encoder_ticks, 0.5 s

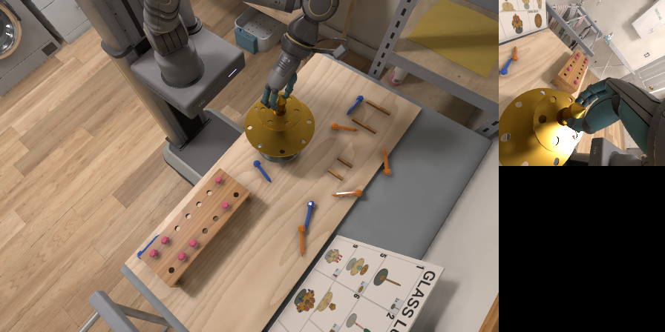R joints 20 24 46 81 -48 103 122, 473 -6 237, -1 0 -100, -16 -99 0, 27, tips 13 19 105, 20 59 105, 6 59 106. Torso joints 525. Base. Camera 708 -325 804, -30 24 -92, 76 64 -8
2281,2324,2568,2964,1501,3224,3438,27,13,19,105,20,59,105,6,59,106,525,0,0,2048

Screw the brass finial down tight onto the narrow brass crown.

2451,2088,2613,3201,1583,2836,3012,37,14,16,105,20,64,105,5,64,105,524,0,0,2048
